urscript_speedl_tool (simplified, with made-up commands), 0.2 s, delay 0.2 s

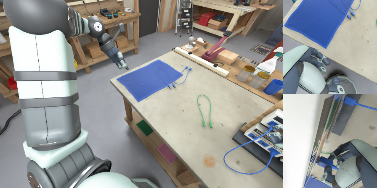R 560 478 231, -15 6 99, -10 99 -8, 1, tips 11 31 90, 15 52 93, 6 38 52, -8 36 47. L -62 332 442, 57 57 -59, 1 -72 -69, 19, tips 14 -17 90, 14 -62 91, 5 -36 63, -8 -34 56. Base. Head 32 49. Camera 684, 0 75 66, 100 0 0

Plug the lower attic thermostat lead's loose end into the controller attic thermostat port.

right: speedl(in_tool([0.007, -0.009, 0.005, 0.00, 0.00, 0.00]), a=5)
right: rq_move(254)
right: set_thumb([0.000, 0.000, 0.000])
right: set_index([0.000, 0.000, 0.000])
right: set_middle([0.000, 0.000, 0.000])
right: set_ring([0.000, 0.000, 0.000])
left: speedl(in_tool([-0.001, 0.002, 0.000, 0.00, 0.00, 0.00]), a=5)
left: rq_move(194)
left: set_thumb([0.000, 0.000, 0.000])
left: set_index([0.000, 0.000, 0.000])
left: set_middle([0.000, 0.000, 0.000])
left: set_ring([0.000, 0.000, 0.000])
set_base([0.000, 0.000, 0.00])
set_head([0.00, 0.00])
